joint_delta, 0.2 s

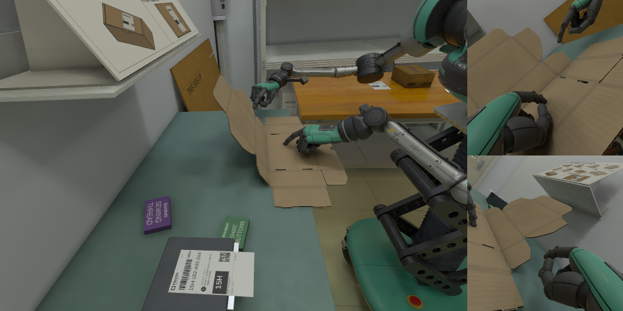R joints 35 45 -18 81 112 -51 -70, 611 -238 830, 35 47 -81, 48 65 59, 0, tips 33 78 94, 29 110 122, 5 40 64, -10 37 58, -22 37 54. L joints 24 27 -47 123 -7 -62 43, 480 -1 787, 34 -14 -93, -88 29 -37, 0, tips 33 -77 96, 29 -109 122, 5 -40 64, -10 -37 59, -22 -38 55. Torso joints 193. Base. Camera 604 647 1201, 11 -84 -54, -99 -9 -7

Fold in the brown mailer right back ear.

R358543551652518584535500t500500500i500500500m500500501r500500500l501499501 L511502502506528475486500t500499499i497527505m500500500r500500500l500500500 B500500500
